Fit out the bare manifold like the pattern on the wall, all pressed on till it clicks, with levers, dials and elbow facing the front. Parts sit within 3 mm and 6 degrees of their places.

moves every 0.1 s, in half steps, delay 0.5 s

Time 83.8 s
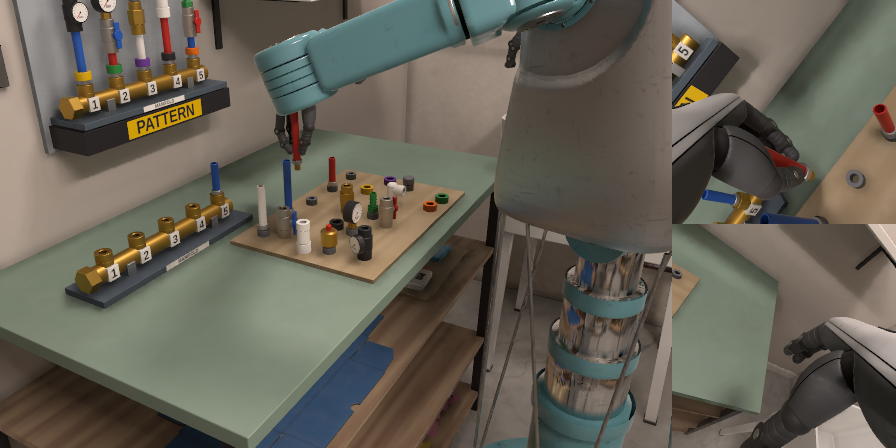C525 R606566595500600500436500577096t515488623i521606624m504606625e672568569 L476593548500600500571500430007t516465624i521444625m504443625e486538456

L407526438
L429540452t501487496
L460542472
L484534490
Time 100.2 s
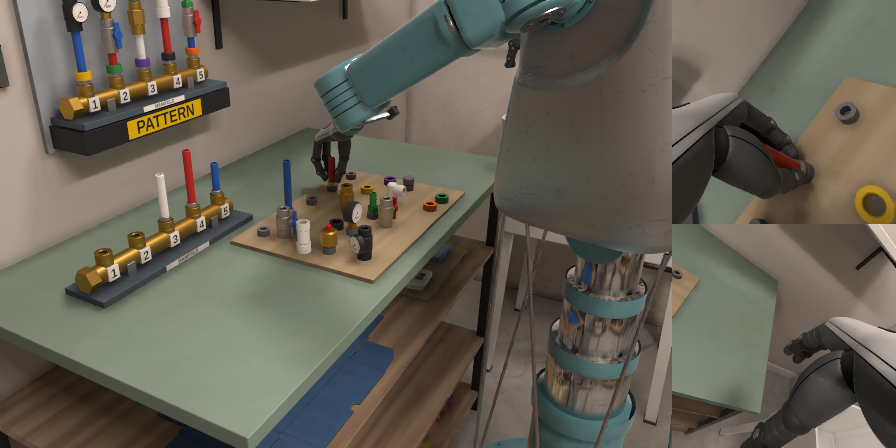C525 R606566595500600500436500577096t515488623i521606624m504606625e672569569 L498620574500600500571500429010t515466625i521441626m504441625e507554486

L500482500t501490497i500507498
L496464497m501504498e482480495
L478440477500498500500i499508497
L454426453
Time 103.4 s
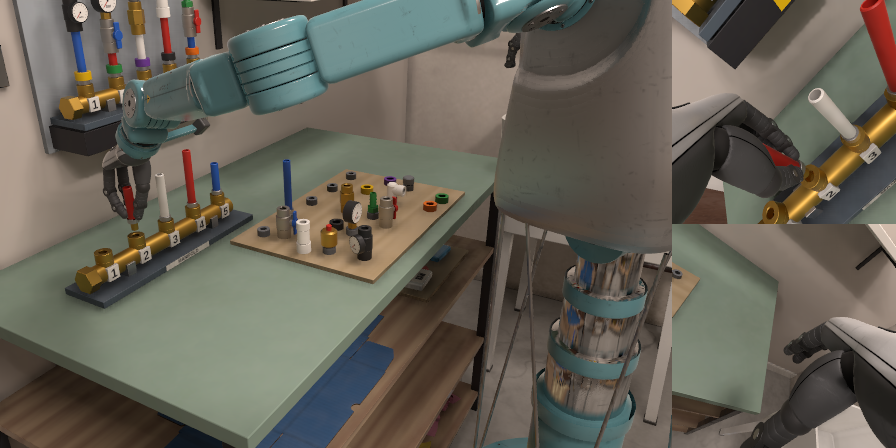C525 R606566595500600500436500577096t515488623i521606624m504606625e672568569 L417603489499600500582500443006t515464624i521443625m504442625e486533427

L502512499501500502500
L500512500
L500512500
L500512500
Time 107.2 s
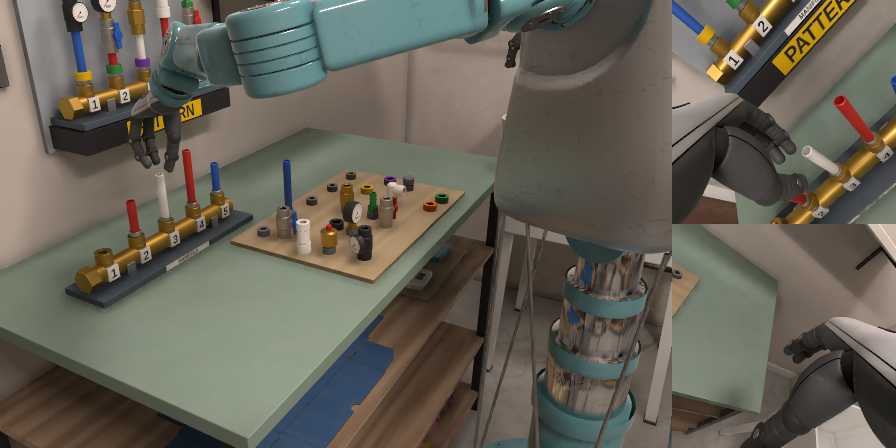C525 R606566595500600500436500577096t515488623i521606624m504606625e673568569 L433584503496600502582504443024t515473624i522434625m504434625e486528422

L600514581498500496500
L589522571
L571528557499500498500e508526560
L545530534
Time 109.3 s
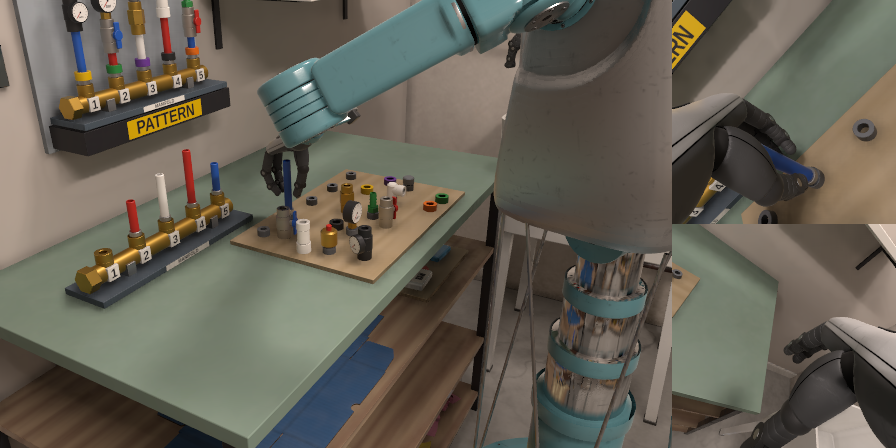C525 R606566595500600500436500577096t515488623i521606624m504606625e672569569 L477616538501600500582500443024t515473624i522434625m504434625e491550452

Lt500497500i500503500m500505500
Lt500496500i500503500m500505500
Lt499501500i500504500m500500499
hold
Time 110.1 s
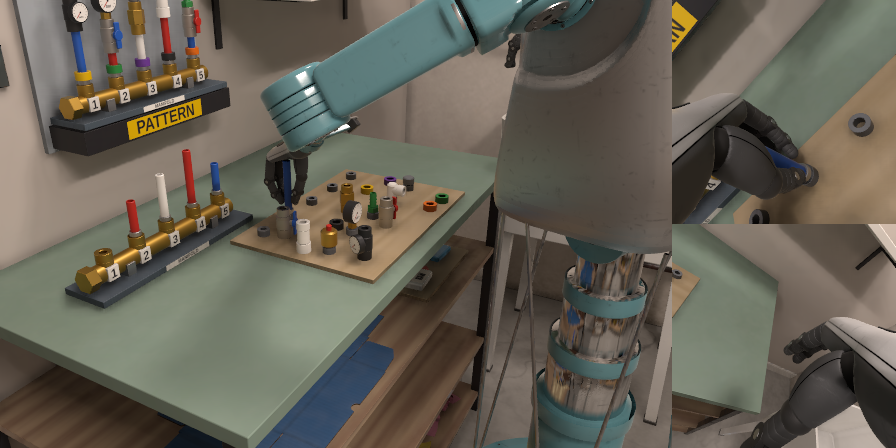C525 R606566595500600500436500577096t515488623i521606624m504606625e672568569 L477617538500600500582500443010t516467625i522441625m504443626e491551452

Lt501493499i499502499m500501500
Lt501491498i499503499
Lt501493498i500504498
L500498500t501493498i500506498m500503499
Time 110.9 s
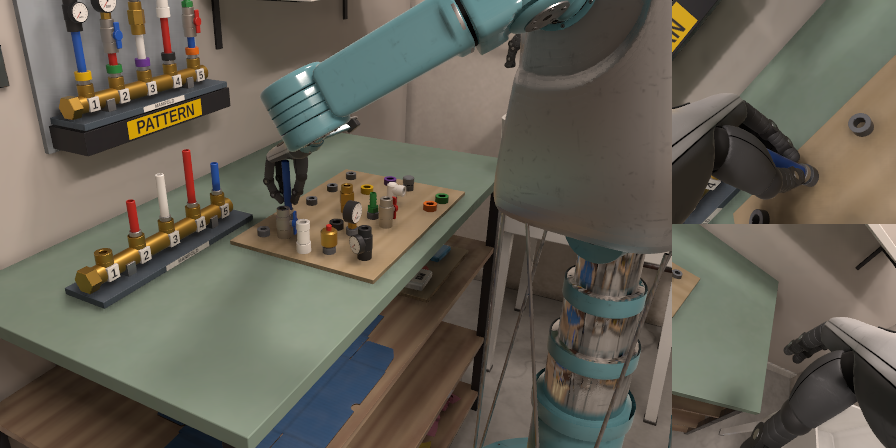C525 R606566595500600500436500577096t515488623i521606624m504606625e672568569 L477617538500600500582500443008t515466624i521444625m504442625e491551452

L438424443499492498500
L418440424499490498500e481446432
L406456414500488500500t500490497e487448429
L403464411500486500500e494454430
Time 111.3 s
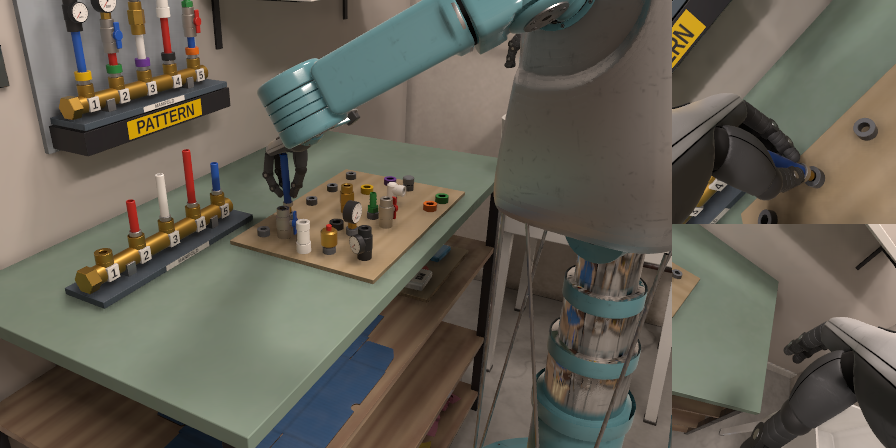C525 R606566595500600500436500577096t515488623i521606624m504606625e672568569 L476610536500600500583500444006t515465624i521446625m504443625e490548450

L402470409500486500500e499460436
L400470410500486500500i499506498m501504499
L400470410498484501500
L403470411498484501500t501489497i500507498m501505498
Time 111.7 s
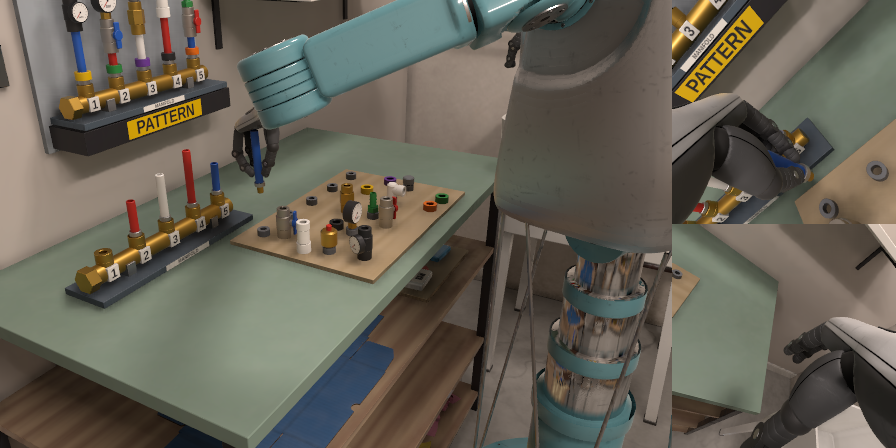C525 R606566595500600500436500577096t515488623i521606624m504606625e673568568 L460596522501600501586500450006t515465624i521446625m504443625e486537436

L403470411500486500500t501487496i500508497
L402474409500486500500t501486495i499509496m500506497
L403494411500486500500
L408520417498488501500i499508497
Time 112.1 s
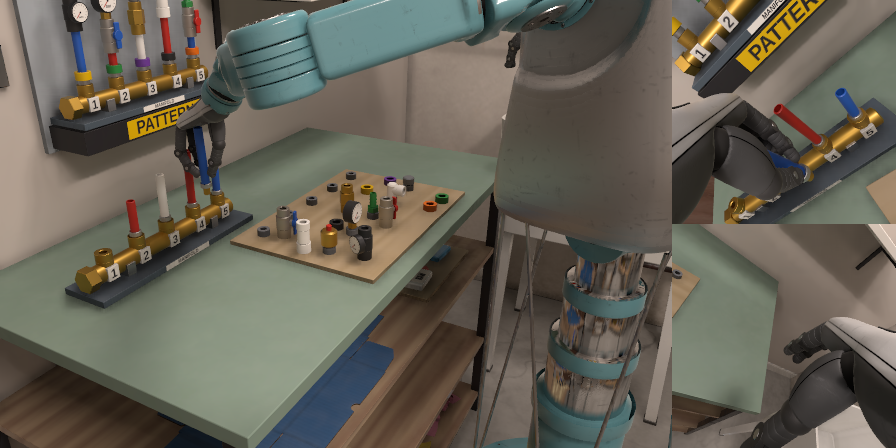C525 R606566595500600500436500577096t515488623i521606624m504606625e673568569 L439590503501600500591499459006t515465624i521446625m504442625e486530424

L432552439499490503500
L461572463501492502500
L483568483e499520521
L496546495
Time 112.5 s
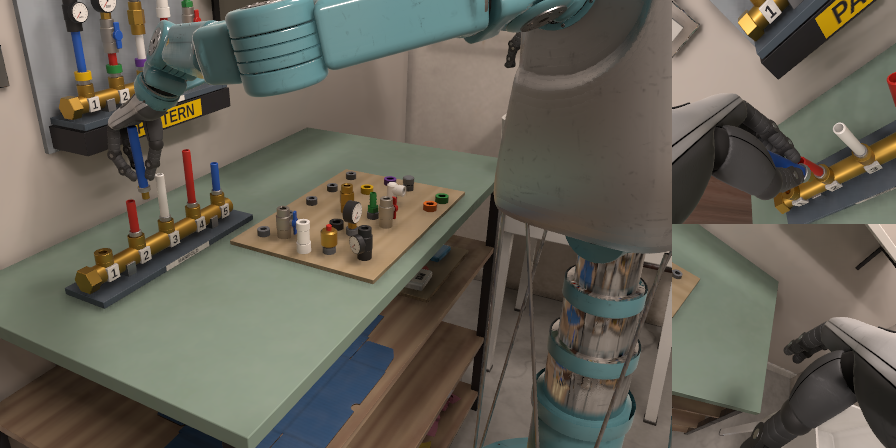C525 R606566595500600500436500577096t515488623i521606624m504606625e673568569 L418586484501600500595499469005t514465624i521447625m504443625e487526420

L500520500
L501508502t501491497i500505498m500504498
hold
hold
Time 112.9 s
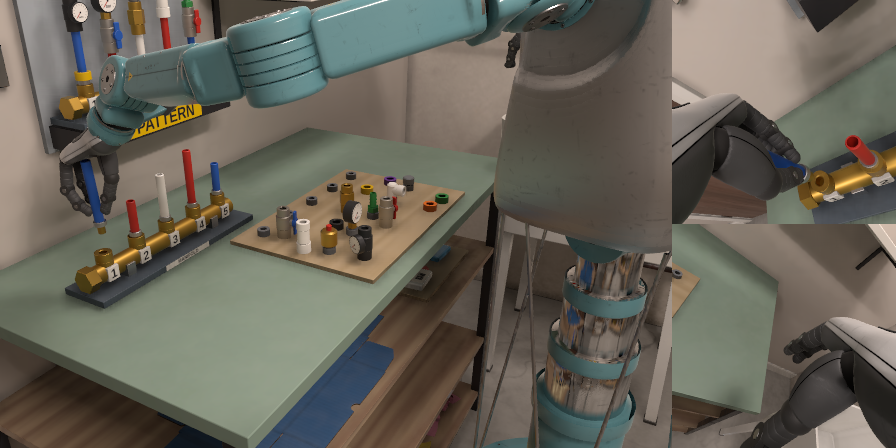C525 R606566595500600500436500577096t515488623i521606624m504606625e673568569 L408598474501600501597499474005t514465624i521447625m504443625e486531424

L500500500498500501500i499504498
L501502502495500504500
L503506505494500505500
L503510505
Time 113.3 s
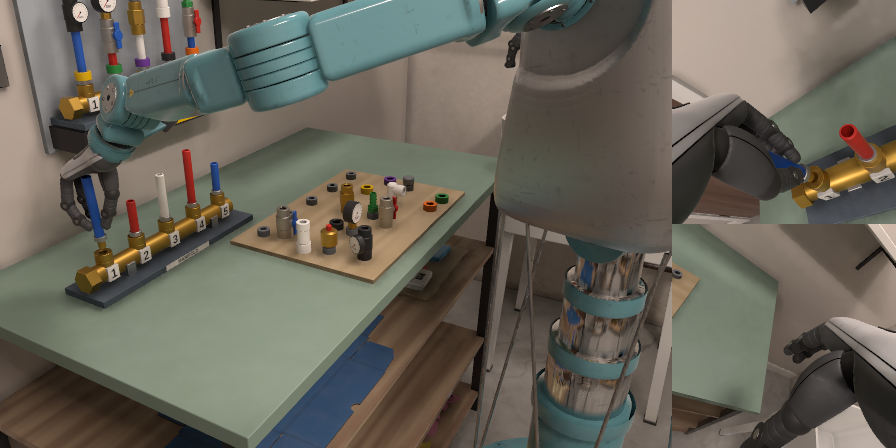C525 R606566595500600500436500577096t515488623i521606624m504606625e673568569 L408601474501600501597499474006t515465624i522447625m504443625e486531425

L501512502
L500512500
L500512500
L500512500
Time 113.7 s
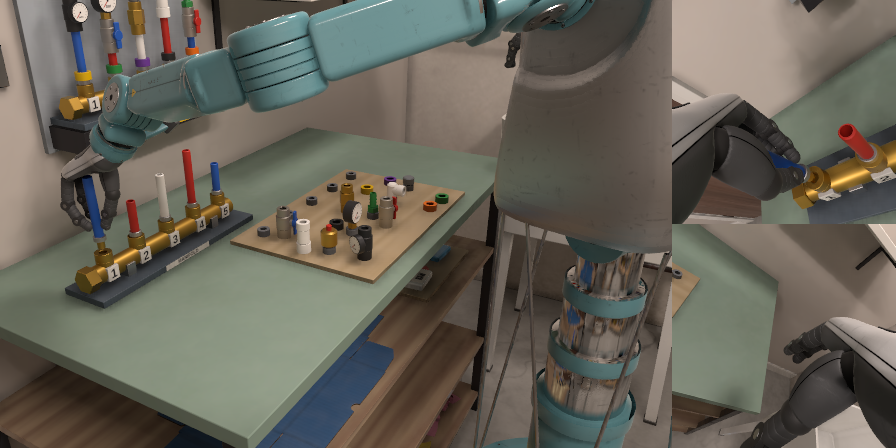C525 R606566595500600500436500577096t515488623i521606624m504606625e673568569 L408601475498600498597501474006t515465624i521446625m503443625e486532425

L500512500
L500512500
L502512499
L502512499
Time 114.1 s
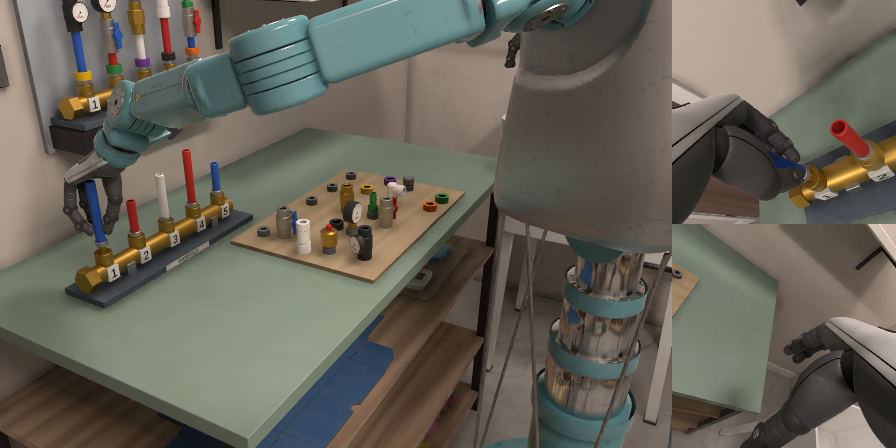C525 R606566595500600500436500577096t515488623i521606624m504606625e673568569 L408604475498600497597501474006t515465624i521446625m503443625e486533426

L502514499t501490497i499505498m501505498
L502518499t501489497i499506498
L504522498t501487497i499507498m501506498
L505526497t501486496i500508497
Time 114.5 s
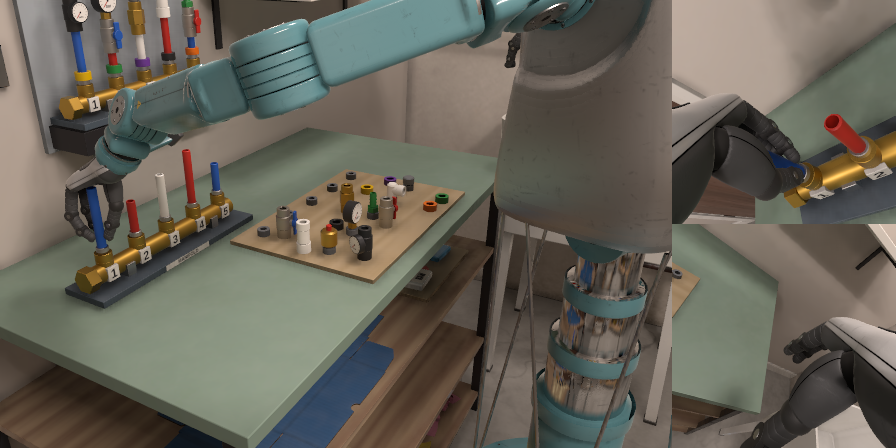C525 R606566595500600500436500577096t515488623i521606624m504606625e673568569 L408606475498600497597501474006t515465624i521446624m503443625e486534427

L505530497
L507534497497500499500t502485495m500505499
L508538498
L507542497
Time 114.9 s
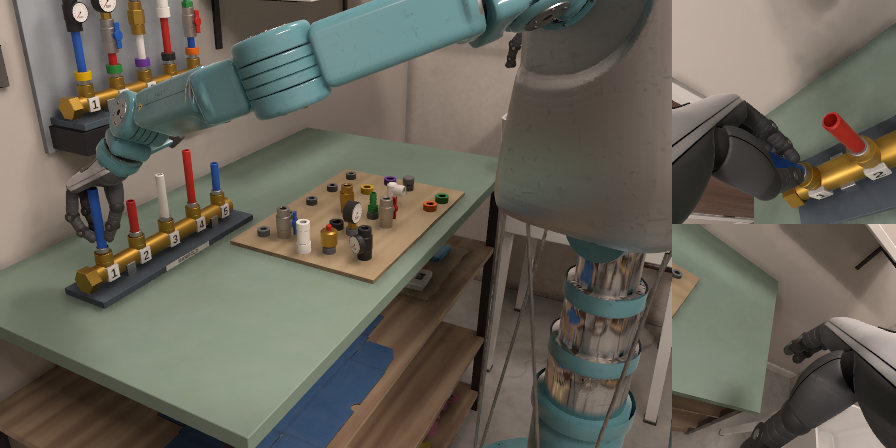C525 R606566595500600500436500577096t515488623i521606624m504606625e673568568 L408607475497600498597502475005t514465624i521447625m504443624e487534427

L499502498499500498500
hold
L498504501
hold
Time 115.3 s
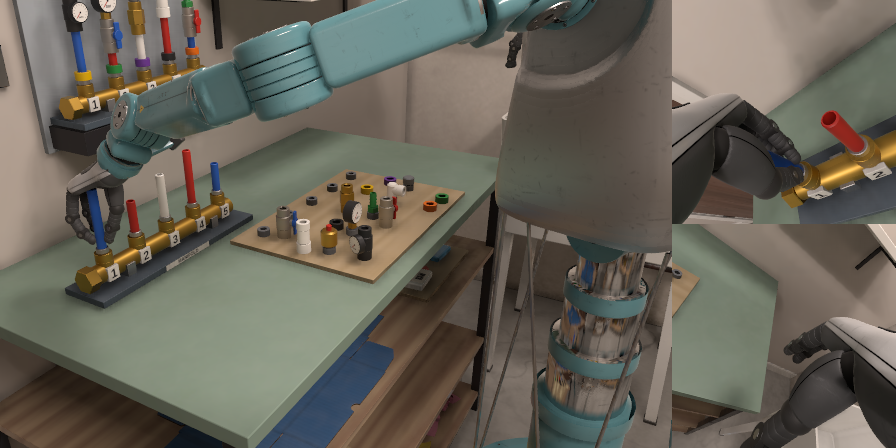C525 R606566595500600500436500577096t515488623i521606624m504606625e673568568 L408607475497600498597502475004t515464624i522449624m504443625e487535428

hold
hold
L502502499t501493498i499503499m501503499
L502500499t500499500i500500501m500501500
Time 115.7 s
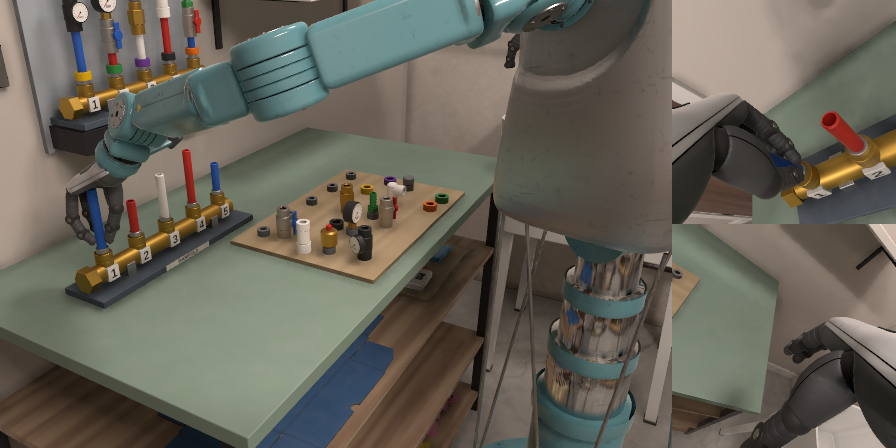C525 R606566595500600500436500577096t515488623i521606624m504606625e672568569 L408607475498600498597501475004t515464624i522449624m503442625e487535428

L502498499t500501500i500499500m500499500
L502496499t500502500i500499500m500498500
L502486499i500498499m500498499
L500468500t500503500i500497500m500498500
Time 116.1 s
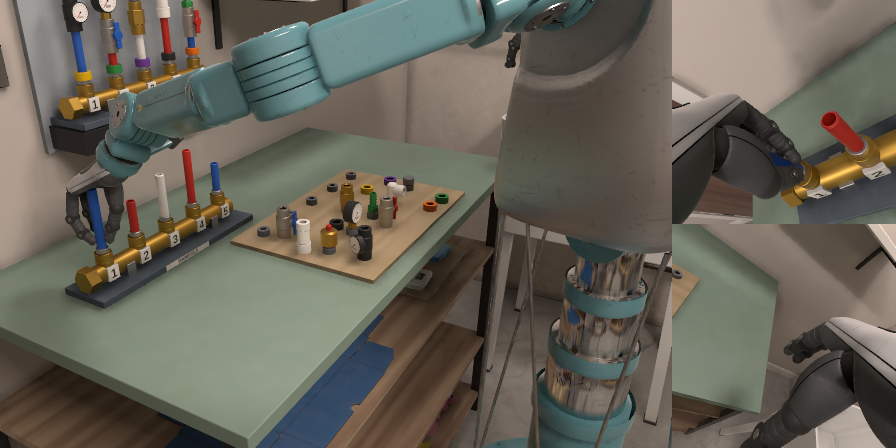C525 R606566595500600500436500577096t515488623i521606624m504606625e673568569 L408607475498600498597501475004t515464624i521449624m504442626e487535428

L499432498t500506500i500489500m500493499
L503402501i500487500
L518390509500504500500i499490500m501496499
L541398521500510500500t500502500i499496501m501499500
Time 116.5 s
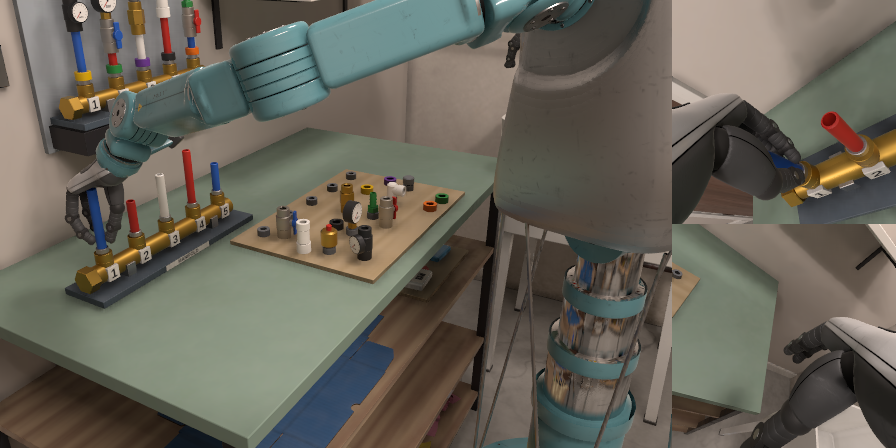C525 R605566595500600500436500577096t515488623i521606624m504606625e673568569 L408606475499600498597501475009t515466624i522446625m503439626e487534427

L573436538500514500500t500507500i500494501m500494500
L602478553499516498500
L615508561499520498500i500496500
L618520562499524498500i500498500
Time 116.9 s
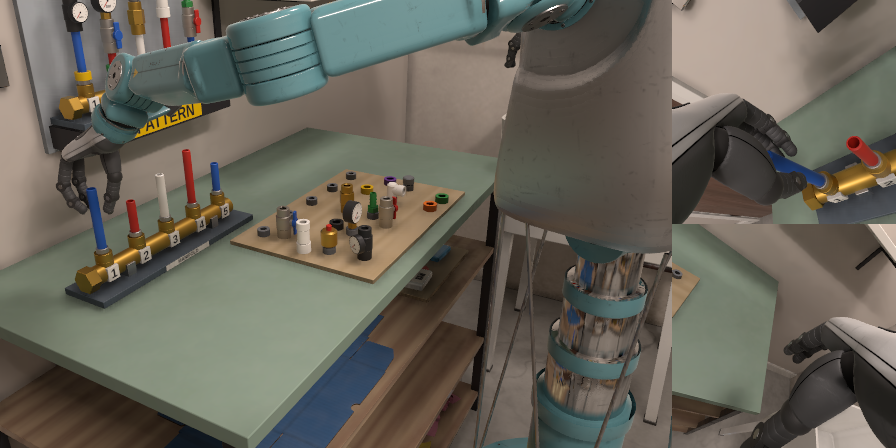C525 R606566595500600500436500577096t515488623i521606624m504606625e673568569 L410588475498600498597502474023t515472624i521434624m504433625e487527421

L618528562501526497500
L618528562501526497500e498506505
L618526562501528497500
L618524562501528497500
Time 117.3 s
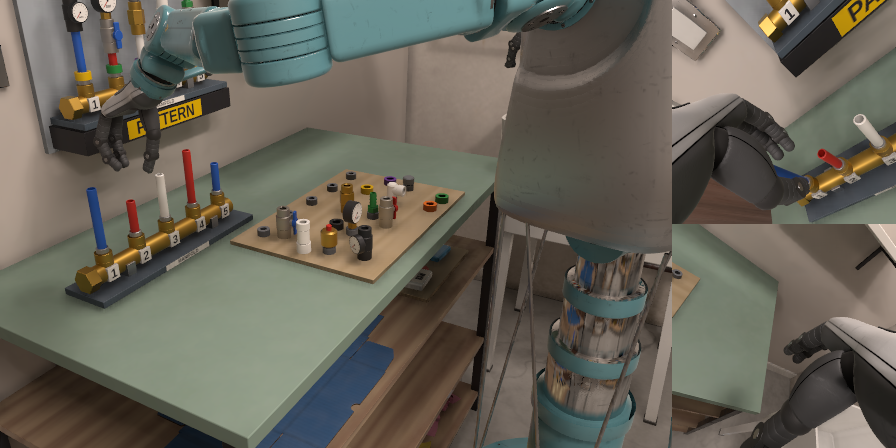C525 R606566595500600500436500577096t515488623i521606624m504606625e673568569 L429580486497600498593502463035t515478624i521428625m504427625e489523414

L617528560501530497500
L617526560501530497500
L617526560499530498500
L617526560499530498500
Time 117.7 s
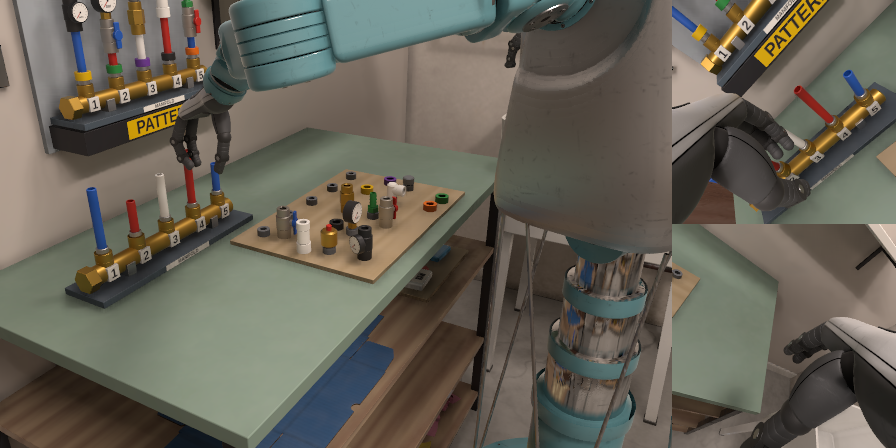C525 R606566595500600500436500577096t515488623i521606624m504606625e672568569 L454586499497600498584502445036t515479624i521427625m504427625e489524415

L618526562499530498500e496544562
L618524562501530497500
L615524561502530499500
L617526560500528500500
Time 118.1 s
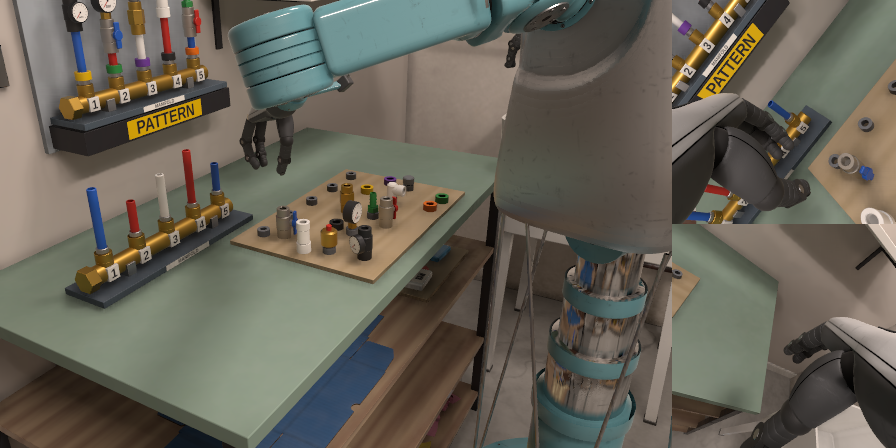C525 R606566595500600500436500577096t515488623i521606624m504606625e672568569 L479591512498600499570501429036t515479624i521427625m504427625e487532422

L617526560499526498500e521552587
L617526560499524498500e527548591
L615526561502522499500e536546591
L614526559502520499500e544546590
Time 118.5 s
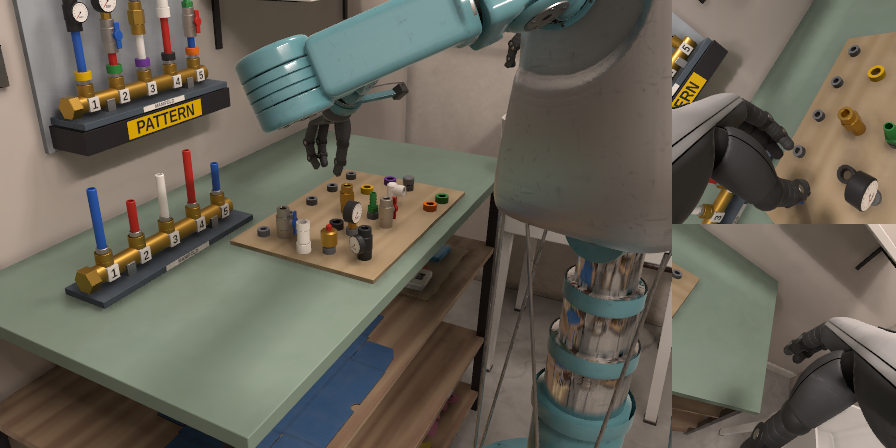C525 R606566595500600500436500577096t515488623i521606624m504606625e673568569 L503597525499600499553500415036t515479624i521427625m504427625e488542436

L602526552499518498500e546540580
L585528544499514498500e545532563
L556524529502508499500e534522539
L532520516502504499500
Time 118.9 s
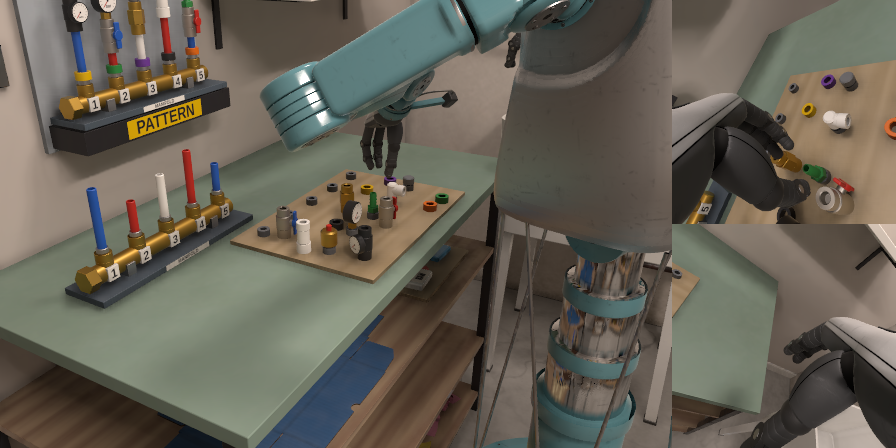C525 R606566595500600500436500577096t515488623i521606624m504606625e673568568 L528602538499600499537500407036t515479624i521427625m504427625e494553456

L511512506
hold
hold
L500500500
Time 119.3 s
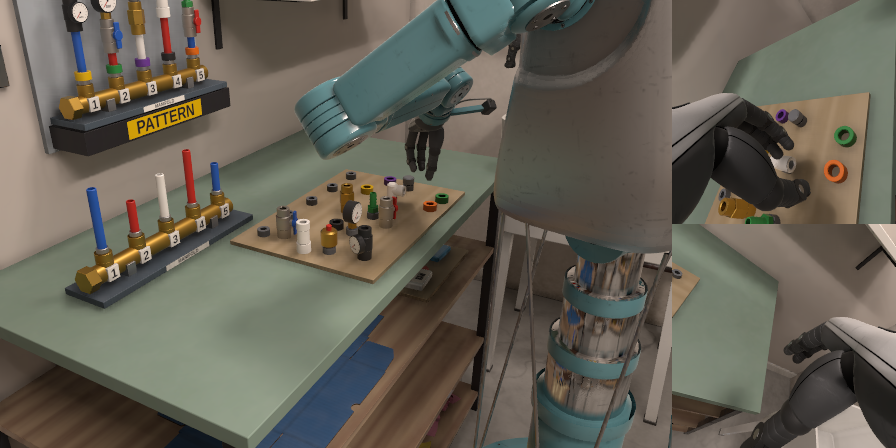C525 R606566595500600500436500577096t515488623i521606624m504606625e673568569 L546608547499600499527500404036t515479624i521427625m504427625e503560470

L500504500
L500520500
L502542499
L502560499
L500566500
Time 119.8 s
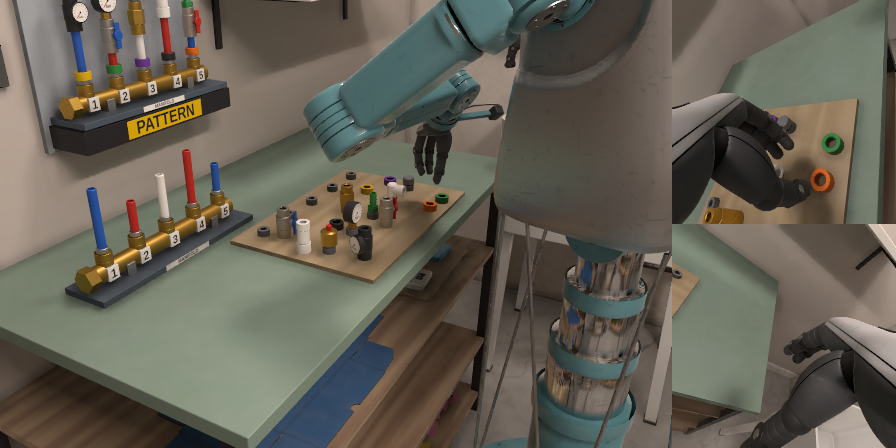C525 R606566595500600500436500577096t515488623i521606624m504606625e673568569 L548609548500600500527500404036t515479624i521427625m504427625e504561470

L500554500
L500536500t500498500i500503500m500502500
L500516500t500495500i500505500m500504500
Li500505500
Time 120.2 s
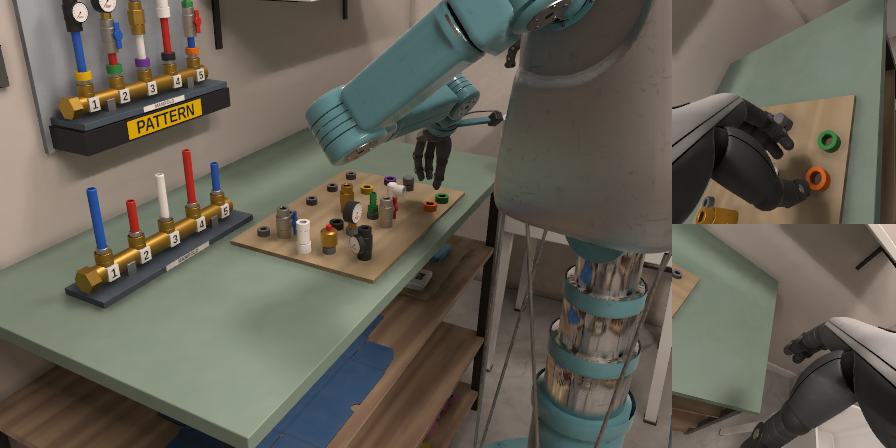C525 R606566595500600500436500577096t515488623i521606624m504606625e673568569 L548615548500600500526500404036t515479624i521427625m504427625e506564469

Lt500496500i500505500m500504500
L500500500t500497500i500505500m500504500
Lt500497500i500505500m500504500
Lt500502500i500501500m500504500
